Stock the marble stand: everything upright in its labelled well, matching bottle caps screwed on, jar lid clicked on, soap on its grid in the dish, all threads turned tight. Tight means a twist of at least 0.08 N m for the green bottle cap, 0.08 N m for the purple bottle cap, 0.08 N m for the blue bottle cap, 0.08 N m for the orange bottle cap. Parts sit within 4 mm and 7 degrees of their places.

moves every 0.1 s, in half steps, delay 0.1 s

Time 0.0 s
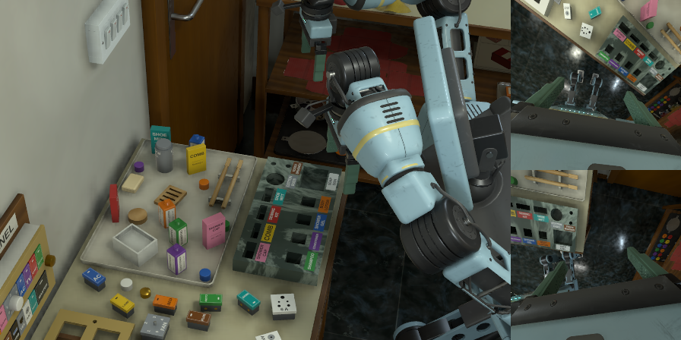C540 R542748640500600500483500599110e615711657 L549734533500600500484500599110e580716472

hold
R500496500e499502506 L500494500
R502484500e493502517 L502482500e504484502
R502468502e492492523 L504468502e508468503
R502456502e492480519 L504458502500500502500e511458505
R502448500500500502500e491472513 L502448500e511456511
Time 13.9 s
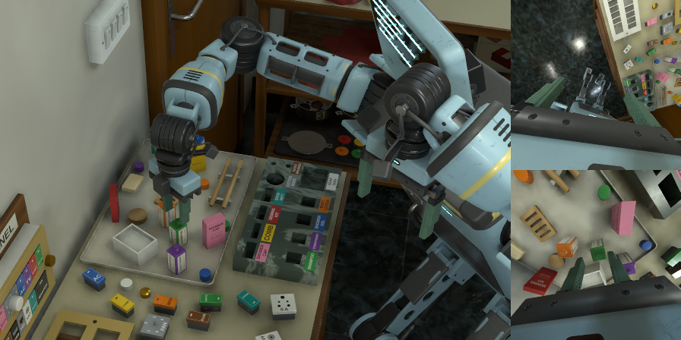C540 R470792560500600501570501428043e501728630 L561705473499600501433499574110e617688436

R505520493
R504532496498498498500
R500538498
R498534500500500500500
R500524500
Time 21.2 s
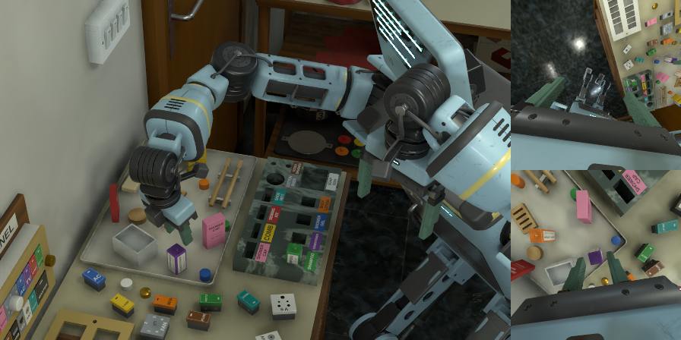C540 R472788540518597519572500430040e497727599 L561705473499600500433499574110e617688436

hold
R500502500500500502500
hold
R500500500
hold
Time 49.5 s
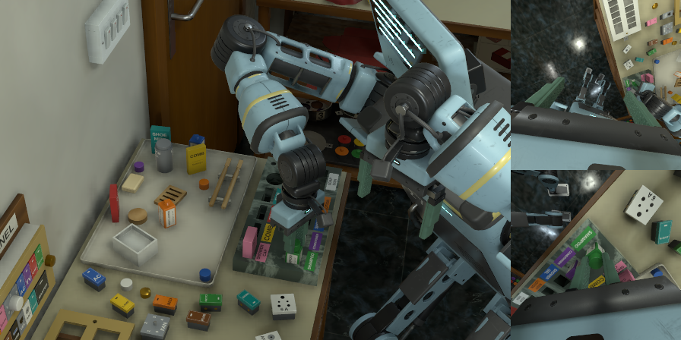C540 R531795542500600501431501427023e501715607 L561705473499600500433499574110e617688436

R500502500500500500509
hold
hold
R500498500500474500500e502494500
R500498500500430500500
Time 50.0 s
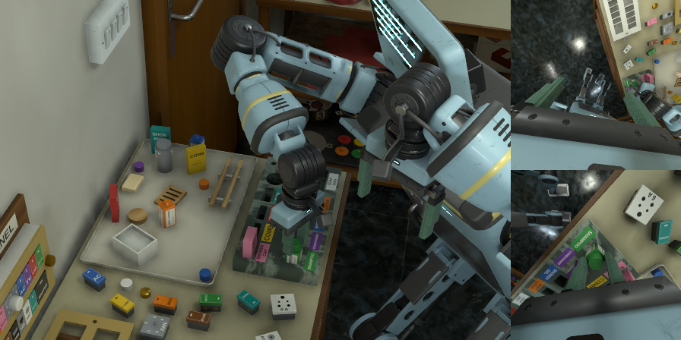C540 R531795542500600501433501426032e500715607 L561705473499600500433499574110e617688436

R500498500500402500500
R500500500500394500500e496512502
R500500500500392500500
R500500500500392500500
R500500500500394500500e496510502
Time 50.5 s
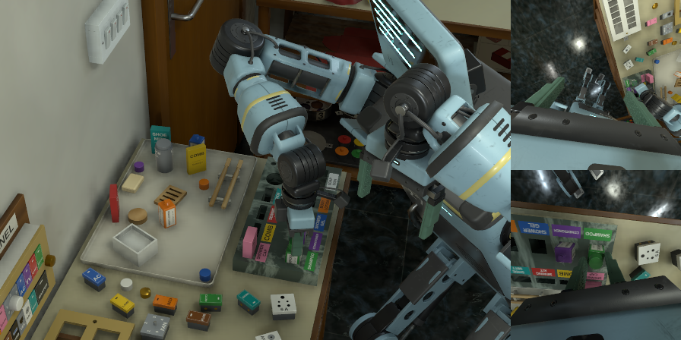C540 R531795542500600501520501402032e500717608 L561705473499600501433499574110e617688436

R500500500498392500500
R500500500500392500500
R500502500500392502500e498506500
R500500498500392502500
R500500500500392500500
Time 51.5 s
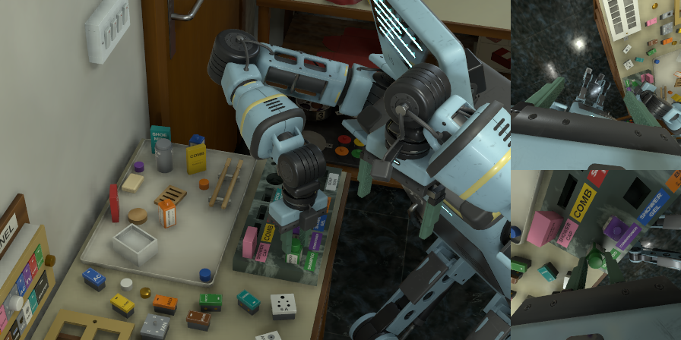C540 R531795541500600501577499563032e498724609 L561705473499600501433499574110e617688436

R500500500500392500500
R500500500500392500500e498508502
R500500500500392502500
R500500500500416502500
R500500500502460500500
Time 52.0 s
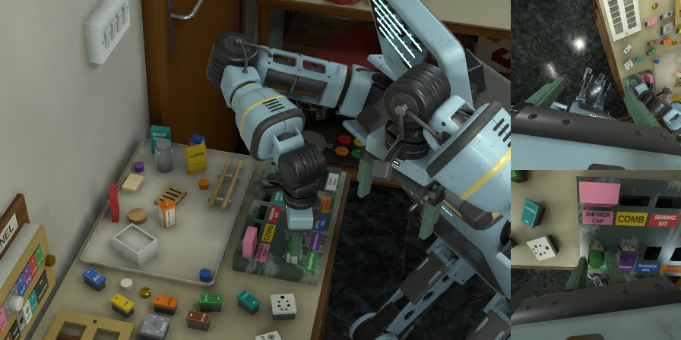C540 R531795541499600501488499599032e497726609 L561705473499600501433499574110e617688436

hold
R500500500
hold
R500500502500500500487
hold
R500500500
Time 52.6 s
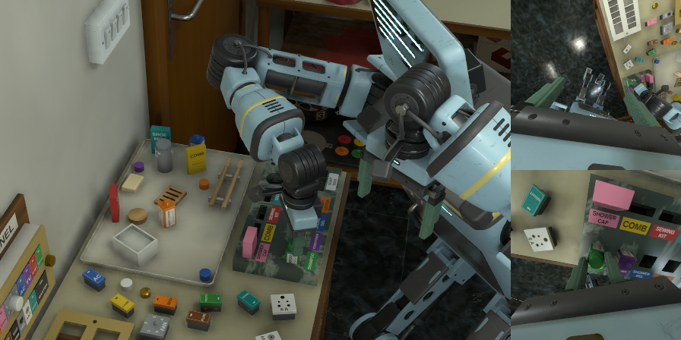C540 R531795542500600501478499598026e497727609 L561705473499600500433499574110e617688436

R500500498500500500493
R500500500500526500500e502494498
R500502500498568500500
R500502500498598500504e502492502
R500502500500608500500
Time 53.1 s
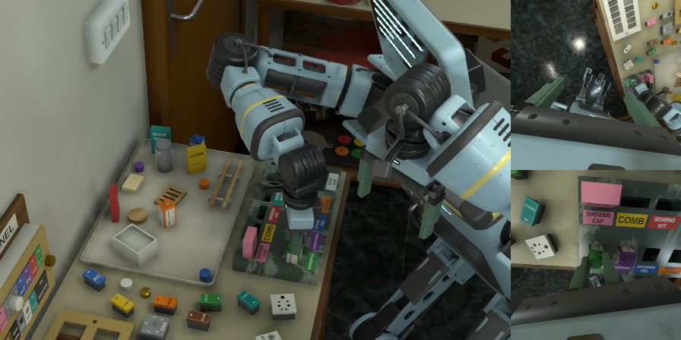C540 R531795542500600501502499600023e497726609 L561705473499600500433499574110e617688436

R500502500500608500500e502486500
R500502500500608500500
R500502500500608500500
R500502500498608500500e502490502
R500502500498608500500
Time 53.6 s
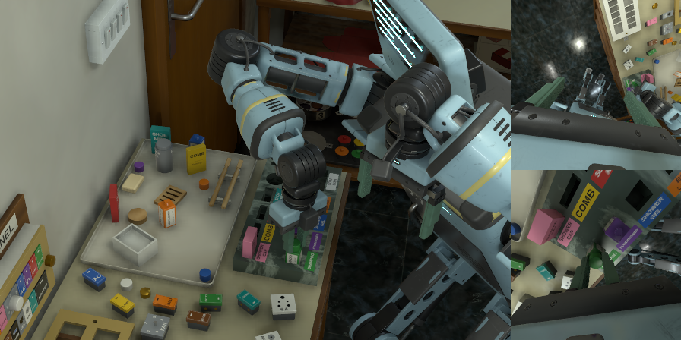C540 R531795542500600501587500550023e498724609 L561705473499600500433499574110e617688436

R500502500500608500500
R500502500500606498500e504490498
R500502500500608500500
R500502500500608500500
R502502500500608500500e504486496
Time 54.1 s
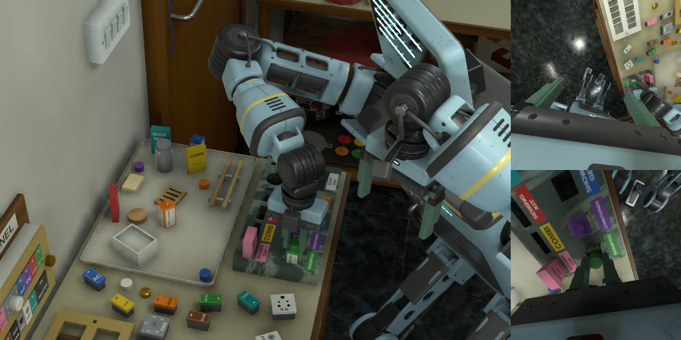C540 R531795542500600501588501452023e499721608 L561705473499600501433499574110e617688436

R502502500500608500500
R502500500500608500500
R502500500498610500500e504488500
R500500498498608500500
R500500498500608498500e504486498
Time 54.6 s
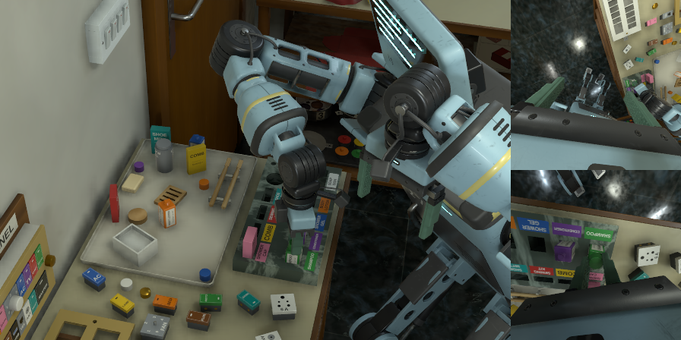C540 R531795542499600501504501400024e500717608 L561705473499600501433499574110e617688436

R500500500500610498500
R500500500500586500500
R500500500500542500500
hold
hold
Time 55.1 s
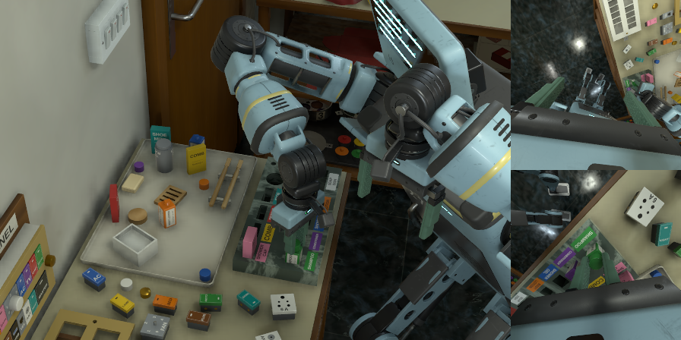C540 R531795541500600501432501426023e500715607 L561705473499600501433499574110e617688436

R500500500500500500511
hold
hold
hold
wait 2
R494486503500494500525
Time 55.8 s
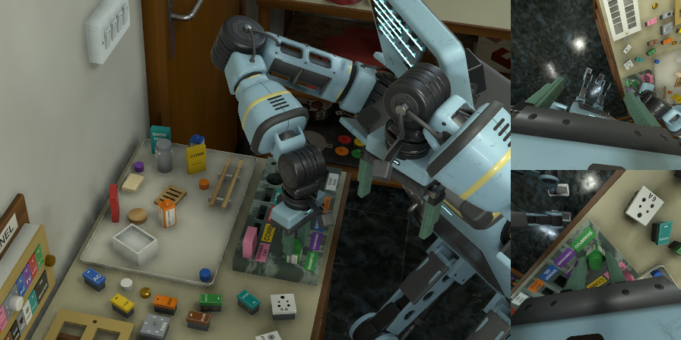C540 R531795541500600501432501427034e500715607 L561705473499600501433499574110e617688436

R486474505498486500500
R475470510498470498500
R461472516498452496500e505506550
R453480518495442494500e505514554
R450486521497438492500e502522548
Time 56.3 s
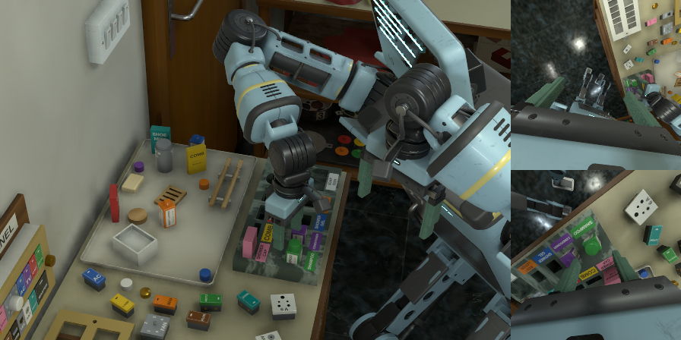C540 R526789544502600499450500413059e501715615 L561705473499600501433499574110e617688436

R448492523497434492500e502524540
R446494523499432494500
R446496523499432494500
R446498525501430492500
R442498527501428494500
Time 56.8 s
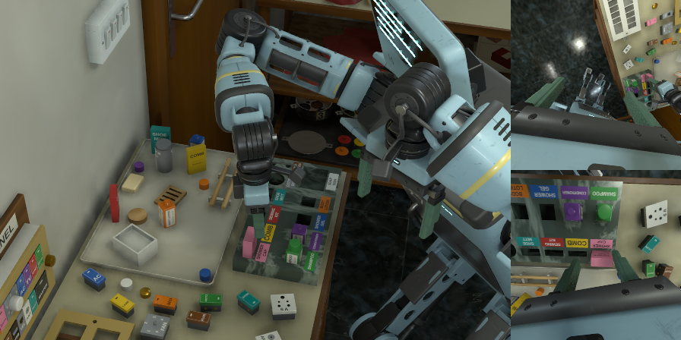C540 R512787550510599501510500400059e502722626 L561705473499600501433499574110e617688436

R440498528503426494500
R438498530505424493500e497504494
R436496528505422493500e497500490
R432496530508418495500e497500488
R429496533510416497500
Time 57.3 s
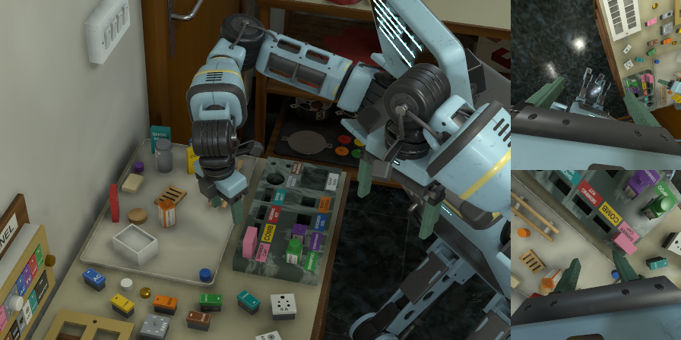C540 R495786557514598513572499431059e501725626 L561705473499600500433499574110e617688436

R427496533510414497500
R425496533510412499500
R423496533512412501500
R421496531512410503500e502494504
R418496529511408505500e505492514
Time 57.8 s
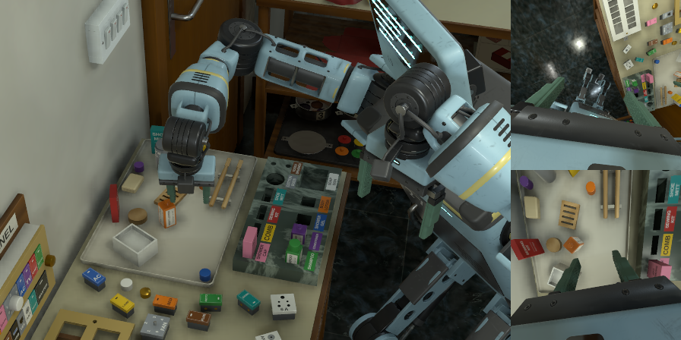C540 R474785567499596528600499506059e500726624 L561705473499600500433499574110e617688436

R416494530511408507500
R416496530511408507500
R414496526511406509500
R416498524509408511500
R422500523505412512500e519512551
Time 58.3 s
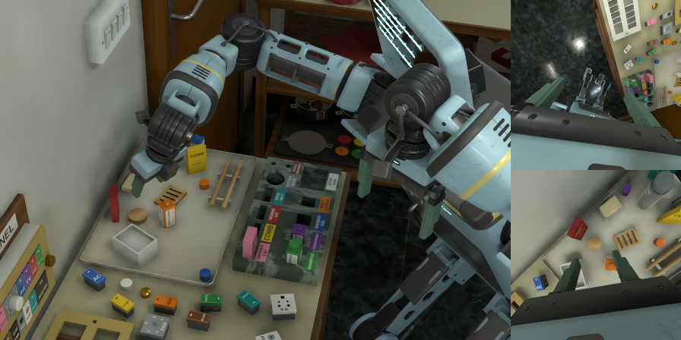C540 R451783574470592524560499580059e502727631 L561705473499600501433499574110e617688436

R430506520503418512500e518512547
R439512518503430510500
R459520510501452508500
R476524504500472504500
R492516501500486502500
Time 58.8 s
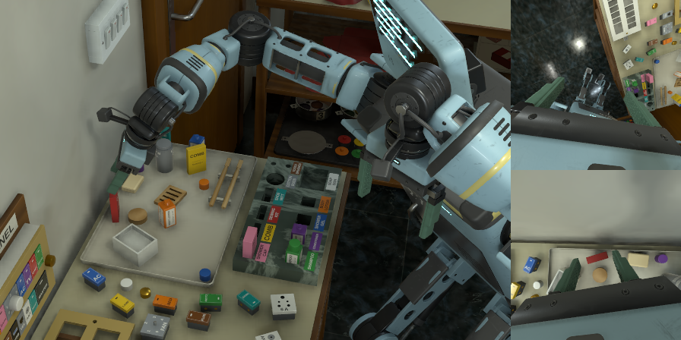C540 R433786579454589499495499600059e506731641 L561705474499600500433499574110e617688436

hold
R500500500
hold
hold
R500510498
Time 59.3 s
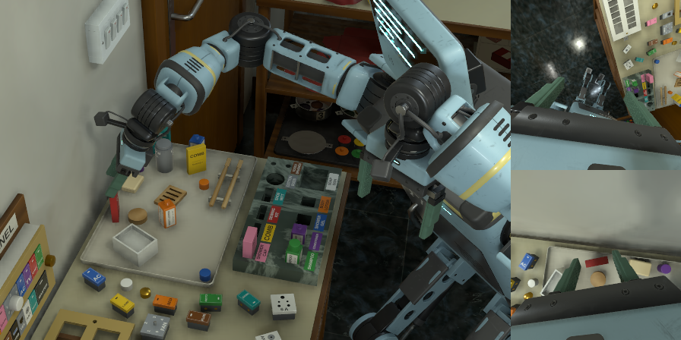C540 R432788579453588496489499599059e506732642 L561705473499600501433499574110e617688436

R500520498
R500528500
R500530500
R500528500
R500522500
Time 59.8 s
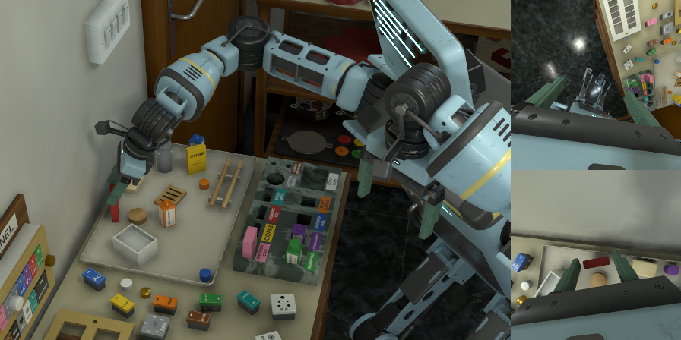C540 R432795579453588496489499599059e506734641 L561705473499600500433499574110e617688436

hold
hold
hold
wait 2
R500502500500500500484
hold
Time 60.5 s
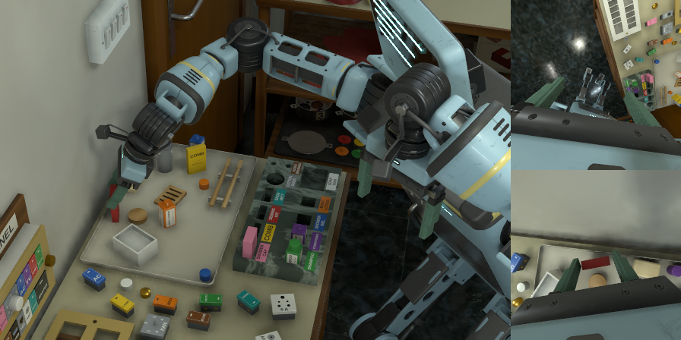C540 R432797579453588496489499599059e505735641 L561705473499600500433499574110e617688436

hold
hold
R500492500
R500478500500500500497
R500454500
R502430500
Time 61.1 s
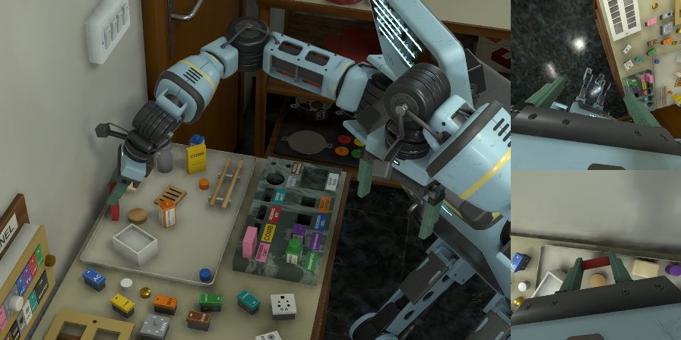C540 R432795579453588496489499599045e506734641 L561705473499600500433499574110e617688436

R504414500
R510410501e508466503
R524424504
R547448508
R553472509
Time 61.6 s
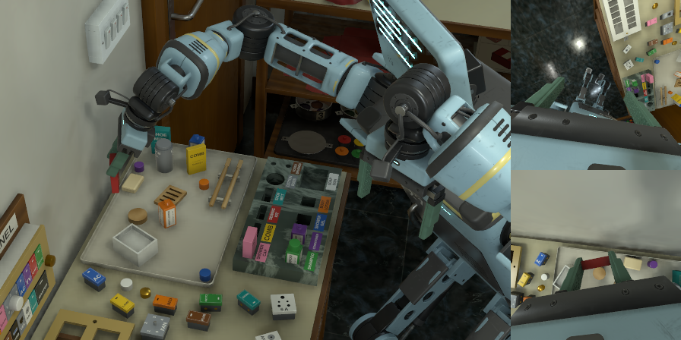C540 R435773579453588496489499599045e508728643 L561705473499600501433499574110e617688436

R543490508
R526500504
R510502501
R502500500
hold
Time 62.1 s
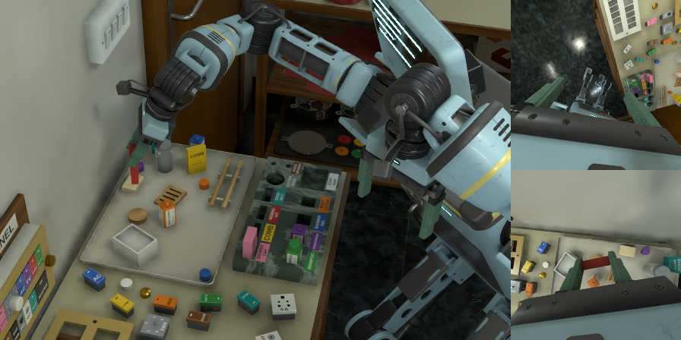C540 R445770581453588496489499599045e511728649 L561705473499600501433499574110e617688436

hold
B497498500
B490491500
B481483499
B475478499
B474478500
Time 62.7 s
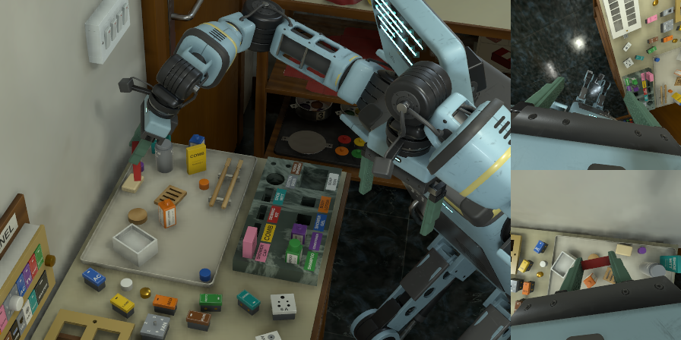C540 R446770586453588497489498599045e513728654 L562706478499600501433499574110e619688441

B481484500
B491492500
B494494500
B487489500
B478482499
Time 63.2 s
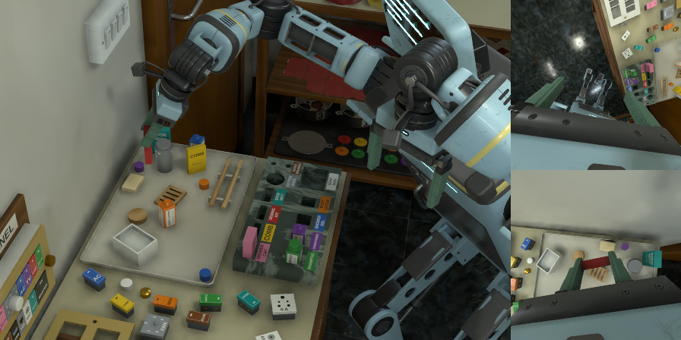C540 R450770598453588496489499599045e517728666 L566706490499600501433499574110e623688453

B473478499
B476480499
B485488500
hold
hold
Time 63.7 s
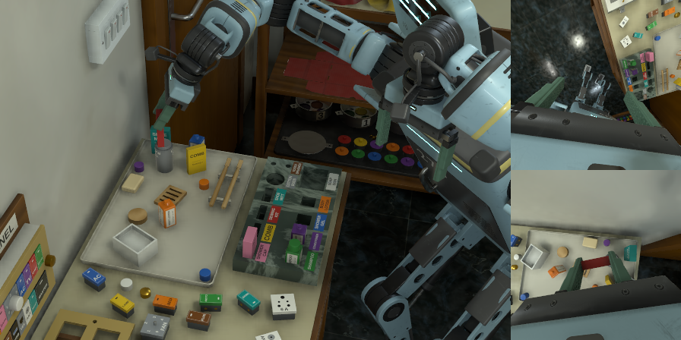C540 R456770614453588496490499599045e523728680 L572705506499600500433499574110e628688467

hold
hold
hold
hold
hold
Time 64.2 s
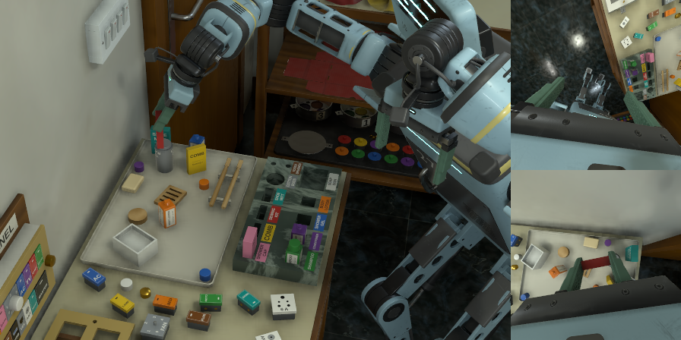C540 R456770612453588496490499599045e522728679 L571705504499600500433499574110e628688466

R500500500
hold
hold
R515502491500502500500
R532504479500506500500
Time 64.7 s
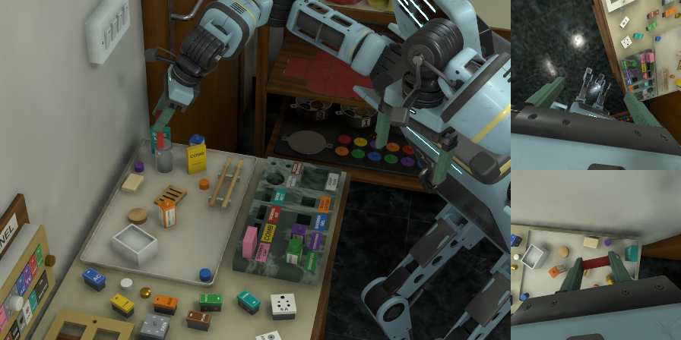C540 R456770612453588496490499599045e522728679 L572705504499600500433499574110e628688466

R557508465500508500500
R578512451500512500500
R593514441500516500500
R601516437500516500500e480476456
R604518434500516500500e477470444
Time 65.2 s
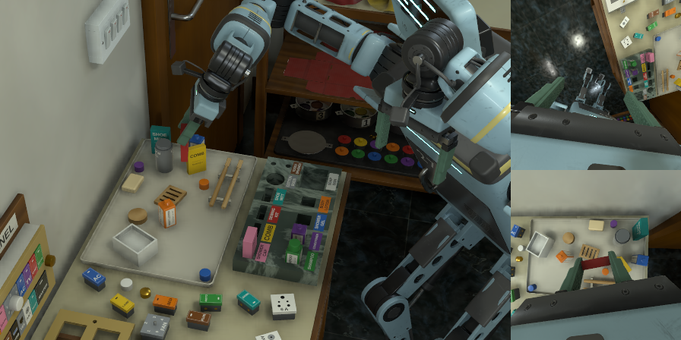C540 R473772602452588501500499600045e520726675 L572705504499600500433499574110e628688466

R604516434500516498500e474472430
R606518434498518498500e472474418
R603520436498518500500e475474406
R593528443500516498500e479480401
R580534451500512498500
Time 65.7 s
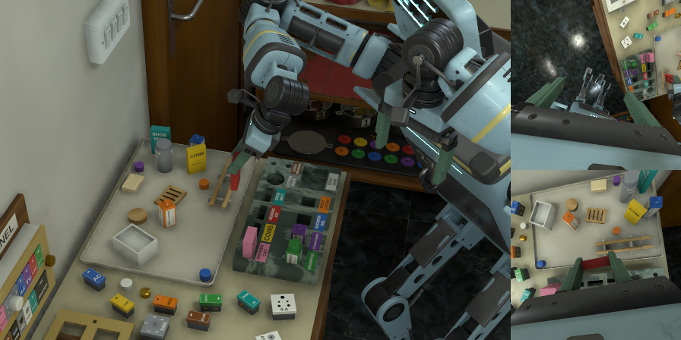C540 R502777584452587508515499599045e513719655 L571705504499600500433499574110e628688466

R551534467500508500500
R525530486
R510518495498502498500
hold
hold
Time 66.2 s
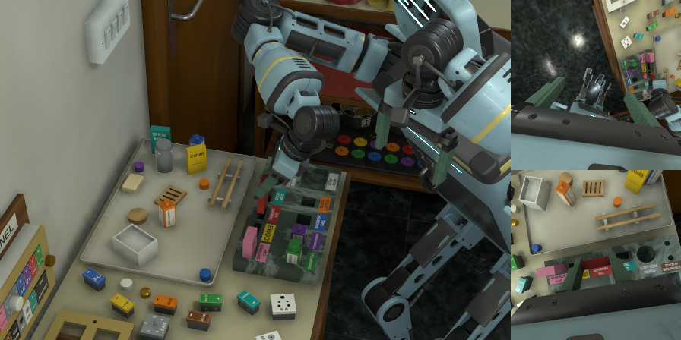C540 R514785576453587511522499597045e510719639 L571705504499600500433499574110e628688466

hold
hold
R498508500
R498516500502500500500
R500520500
R500520500
